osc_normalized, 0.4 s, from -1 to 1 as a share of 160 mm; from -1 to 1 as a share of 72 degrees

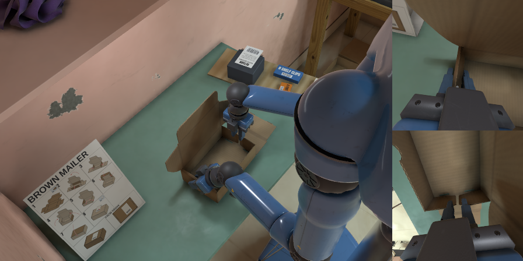R 454 -85 74, 1 0 -100, 100 -1 1, 21. L 478 143 46, 62 6 -78, -2 -99 -10, 24. Base. Camera 23 555 1195, 41 -41 -81, -80 -60 -10

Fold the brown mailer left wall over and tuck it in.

[0.000, 0.000, 0.000, 0.000, 0.000, 0.000, 0.52, 0.006, -0.004, 0.023, 0.001, -0.002, -0.001, 0.61, 0.002, 0.001, 0.000]
